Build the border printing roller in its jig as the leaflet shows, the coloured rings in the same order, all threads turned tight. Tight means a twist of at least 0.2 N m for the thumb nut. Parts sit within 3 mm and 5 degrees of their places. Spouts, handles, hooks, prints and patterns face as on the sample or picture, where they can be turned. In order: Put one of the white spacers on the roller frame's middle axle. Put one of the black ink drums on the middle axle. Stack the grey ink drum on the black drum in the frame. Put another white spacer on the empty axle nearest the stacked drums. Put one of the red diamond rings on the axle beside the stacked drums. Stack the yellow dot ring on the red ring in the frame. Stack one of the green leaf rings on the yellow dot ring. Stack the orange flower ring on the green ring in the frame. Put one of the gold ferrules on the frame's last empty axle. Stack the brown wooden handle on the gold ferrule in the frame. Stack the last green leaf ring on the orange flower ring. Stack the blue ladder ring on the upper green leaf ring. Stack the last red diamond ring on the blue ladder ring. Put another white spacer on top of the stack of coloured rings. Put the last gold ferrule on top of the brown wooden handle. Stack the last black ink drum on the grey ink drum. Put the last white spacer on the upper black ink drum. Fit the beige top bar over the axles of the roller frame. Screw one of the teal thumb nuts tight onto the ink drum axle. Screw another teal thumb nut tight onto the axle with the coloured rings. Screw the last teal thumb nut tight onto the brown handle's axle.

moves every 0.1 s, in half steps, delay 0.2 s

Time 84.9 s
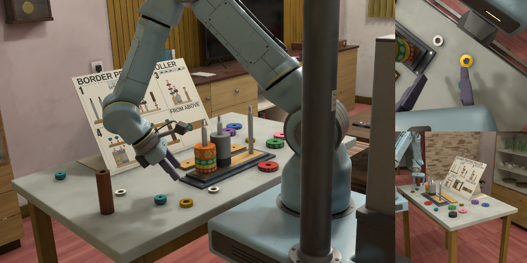C517 R484603495558582497496500400070e496492502

R503510490500506500500
R505508494498504500500
hold
hold
hold
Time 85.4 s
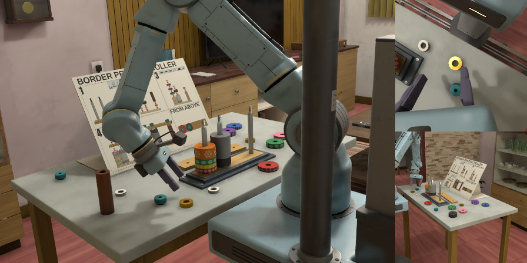C517 R485606491558581492488499401070e495493502

hold
hold
R508516499502500500473
R516532498
R518538496500500500500
R518540498
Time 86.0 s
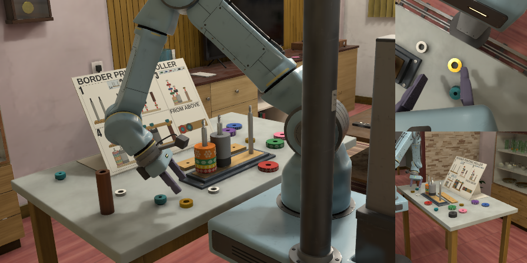C517 R486610491557582493488500401060e493495503

R514534499
R510526499
R504512498
hold
R500500500
